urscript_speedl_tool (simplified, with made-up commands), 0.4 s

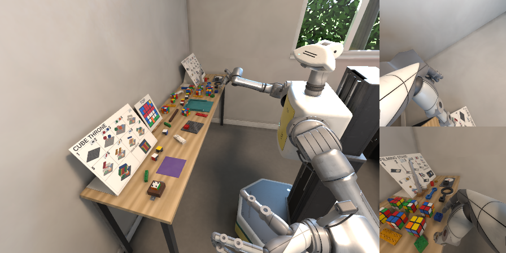R 247 606 1532, -61 77 17, 27 0 96, 35, tips 13 15 134, 16 86 135, 7 47 80, -11 43 71. L 71 382 205, -77 -5 64, 64 -12 76, 104, tips 9 10 133, 25 -112 135, 6 -113 135, -11 -113 131. Base. Camera 711, -4 56 82, 100 7 0

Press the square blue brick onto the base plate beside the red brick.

right: speedl(in_tool([-0.043, 0.141, 0.068, -0.19, 0.02, 0.23]), a=5)
right: rq_move(168)
right: set_thumb([0.000, 0.000, 0.000])
right: set_index([0.000, 0.000, 0.000])
right: set_middle([0.000, 0.000, 0.000])
right: set_ring([0.000, 0.000, 0.000])
left: speedl(in_tool([0.000, 0.000, 0.000, 0.00, 0.00, 0.00]), a=5)
left: rq_move(0)
left: set_thumb([0.000, 0.000, 0.000])
left: set_index([0.000, 0.000, 0.000])
left: set_middle([0.000, 0.000, 0.000])
left: set_ring([0.000, 0.000, 0.000])
set_base([0.000, 0.000, 0.000])
